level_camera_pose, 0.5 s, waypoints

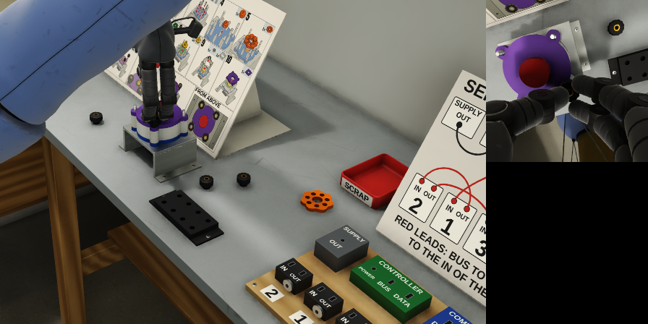R -121 699 1183, 0 100 0, 31 0 -95, 0, tips 0 -9 173, 15 14 177, -15 13 177. Camera 832, 3 56 83, 100 -5 0
R470675546500600500531500405000t500500500i500500500m500500500

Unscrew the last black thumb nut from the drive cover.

R469675545500600500596500471000t500504498i500492497m500495498
